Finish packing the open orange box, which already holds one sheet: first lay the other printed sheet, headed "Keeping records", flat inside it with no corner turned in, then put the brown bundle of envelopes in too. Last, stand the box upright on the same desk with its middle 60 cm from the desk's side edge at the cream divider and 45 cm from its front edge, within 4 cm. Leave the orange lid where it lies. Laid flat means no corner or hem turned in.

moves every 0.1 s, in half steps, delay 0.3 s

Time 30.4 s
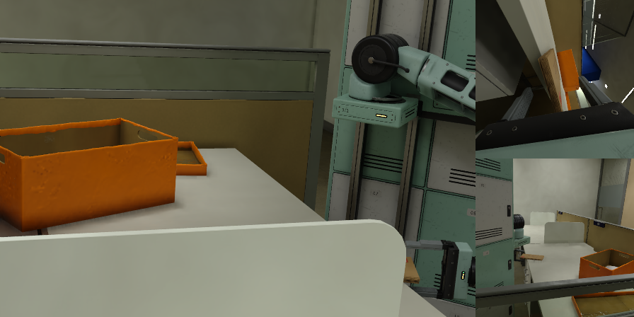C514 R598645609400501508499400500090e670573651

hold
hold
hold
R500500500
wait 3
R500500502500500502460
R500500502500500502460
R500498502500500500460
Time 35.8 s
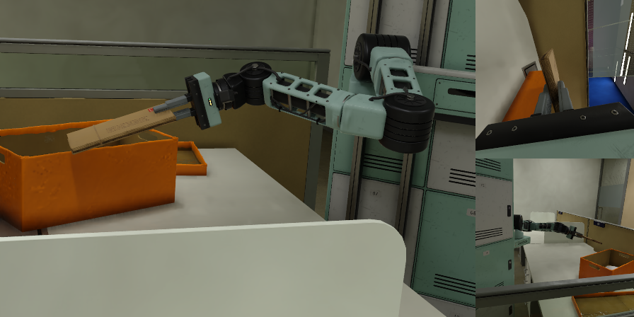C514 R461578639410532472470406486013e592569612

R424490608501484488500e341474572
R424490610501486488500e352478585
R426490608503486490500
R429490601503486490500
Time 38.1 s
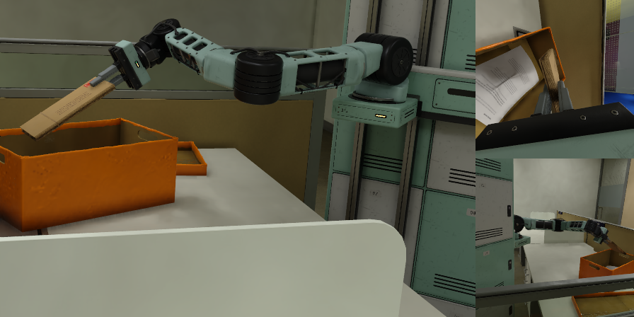C514 R421577688429554455454416472013e518556650

R483586491511500483500
R487578493507500487500
R492568495505500492500
R496552496506500494500e503528508
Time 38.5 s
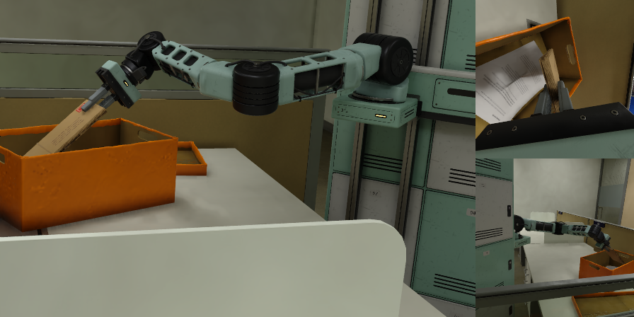C514 R417595686437567460444425465013e517564653

R498540496504500496500e501524508
R500520498
hold
R502496502500500500500
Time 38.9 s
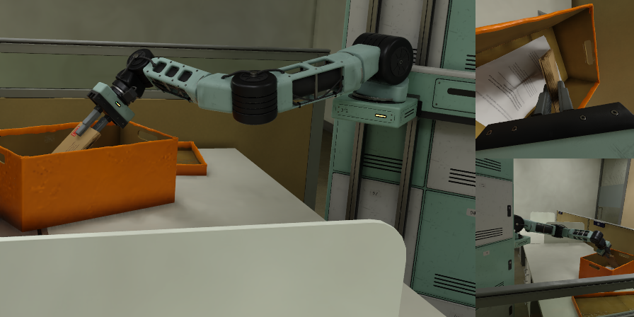C514 R415607685441571462440430462013e517569655

hold
hold
R502496500500500500540
R502498500500500500540
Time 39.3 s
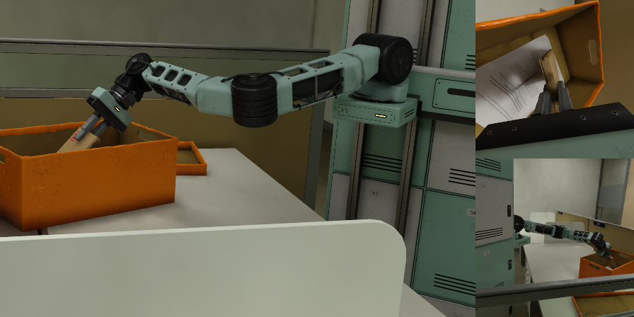C514 R415608685441572462439430462013e517570655

R502498500500500500540
R502498502500500500540
R502496502500500500537
hold
hold
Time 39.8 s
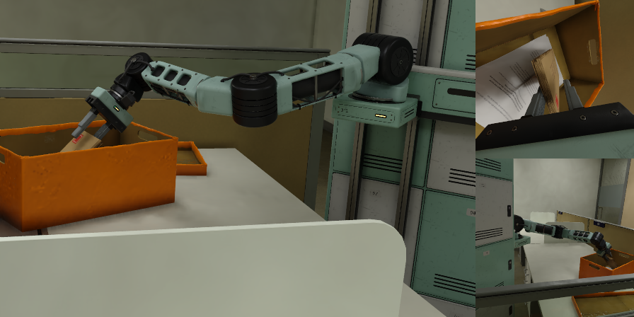C514 R415609684442572462439431462049e517570655

hold
R508514503502500498500
R519542511505500492500
R527568516509500487500
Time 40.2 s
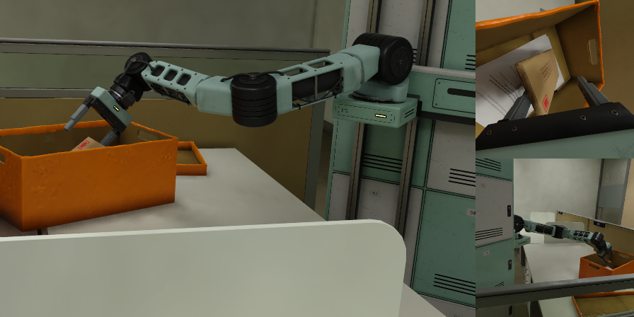C514 R415608685442572462439431462086e517570655

R531578518511500483500e509544509
R536582519513500481500e509544509
R540576523514500477500e507534510
R542558525516500473500e503522510
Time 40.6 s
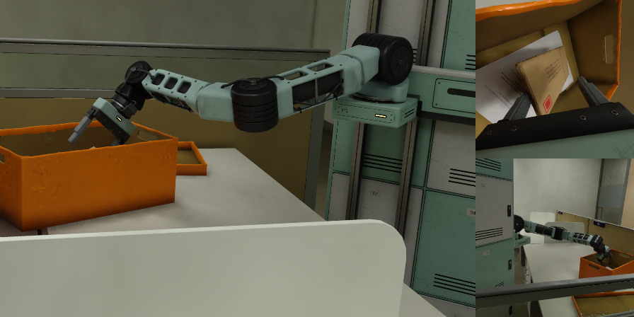C514 R418618687446577466435436459086e518573656

R544534527520500468500
R538496523520500468500
R525454514520500468500
R510416505514506473500
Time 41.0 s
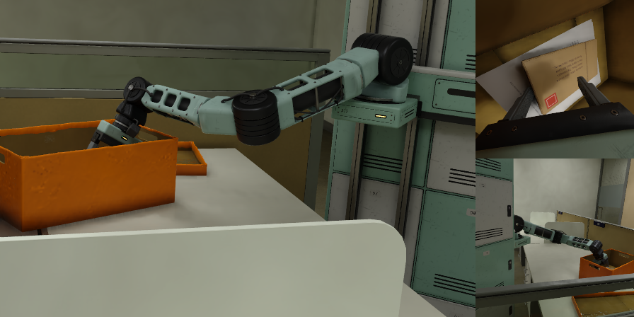C514 R426633692463590476424456452086e519580658

R496388494509514479500e473432510
R491388491503528484500e477430508
R493408490499542486500e486440503
R499434492495554488500e490454501
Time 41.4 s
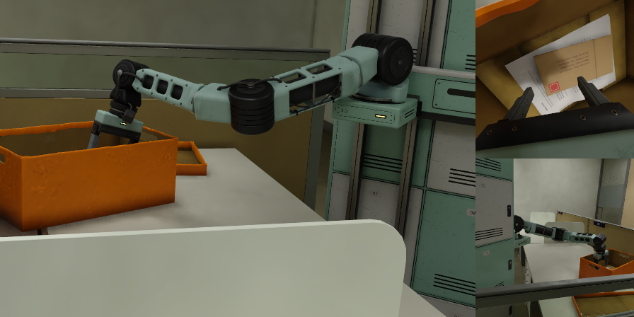C514 R429622694478597486417474451086e516574659

R504450494493558490500
R504460494493558490500
R505462492493558490500
R507466481495558490500
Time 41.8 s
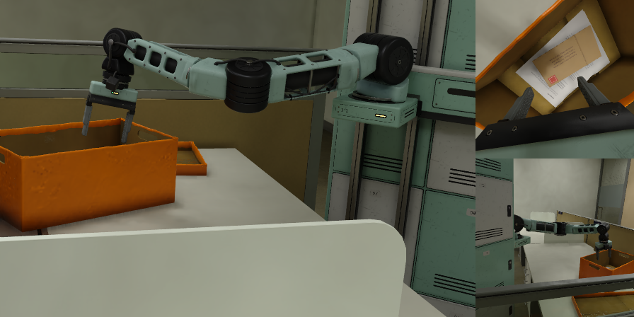C514 R428606692484598491404482479086e513562660

R512472467495560490500
R516484449493560490500e516490473
R519492430493558492500
R522500420493556492500
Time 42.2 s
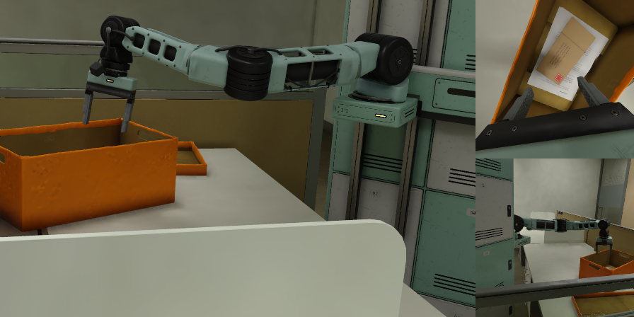C514 R429598688488599493404490525086e513554657

R522504416493554492500
R521506424495546492500
R518504439496536494500
R513502459498524496500
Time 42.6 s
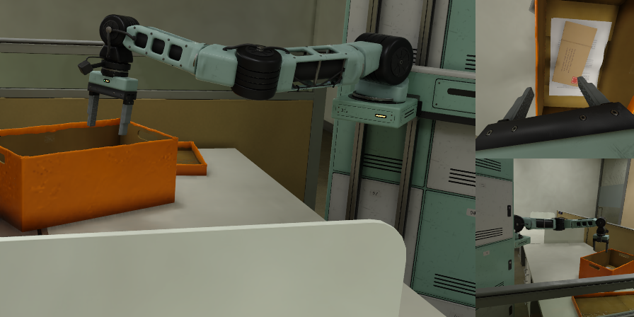C514 R432598675490599493417496556086e517554652

R507500481498512498500
hold
hold
hold
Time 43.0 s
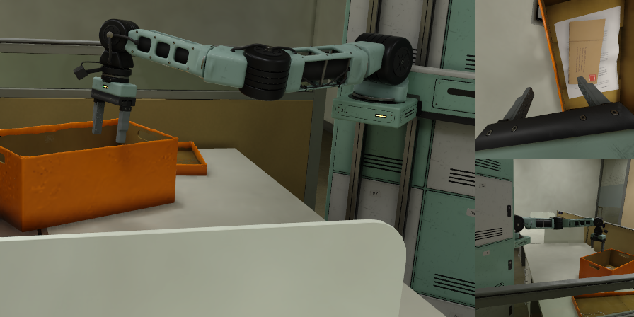C514 R435600664492599493432500574086e521553646

hold
hold
R502496504
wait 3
R502524500
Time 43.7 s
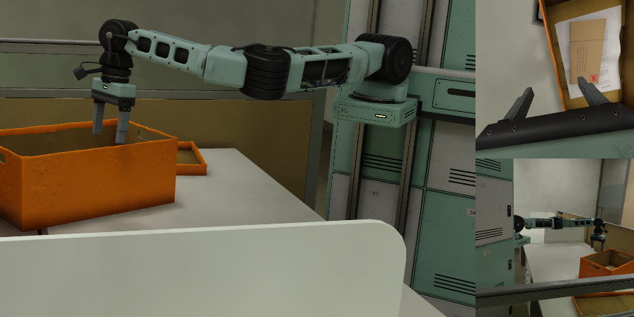C514 R435600664492599492433500574086e521553646

R500552498e498536504
R498578496
R496584498
R496576498
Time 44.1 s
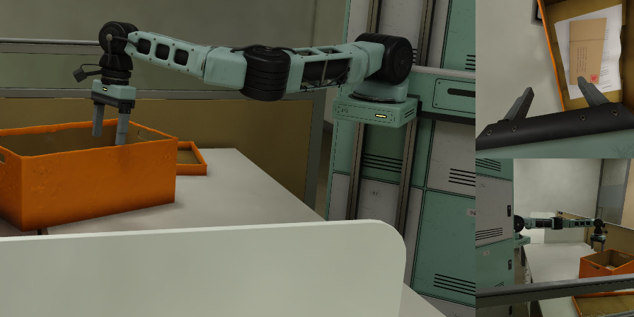C514 R435603664492599492433500574086e521553646

R498562498
R500532498
R502512500
hold
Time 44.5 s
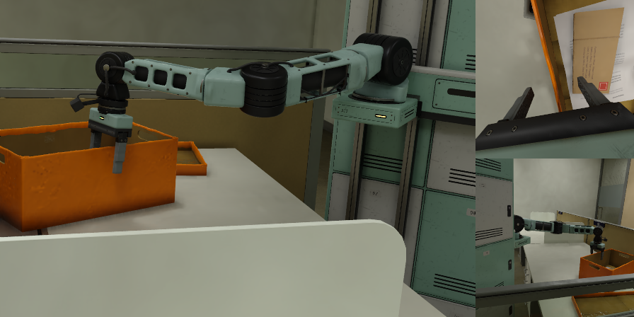C514 R433619663492599493433500574086e521562647

hold
hold
R502496502500500500460
R502496502500500500460
R502496502500500500460
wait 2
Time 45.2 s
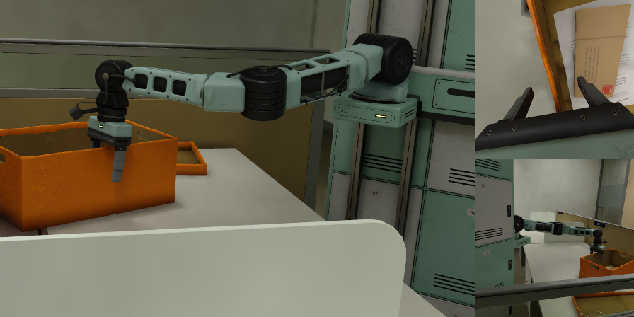C514 R433622663492599492433500574086e521564648

R502496500500500500460
R502496500500500500460
R504496500500500500460
R504496502500500500460
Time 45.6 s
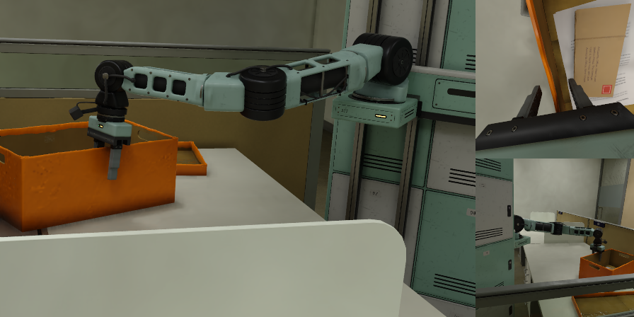C514 R433622663492599493433500574046e521564648

R502496502500500502483
R502498500
hold
hold
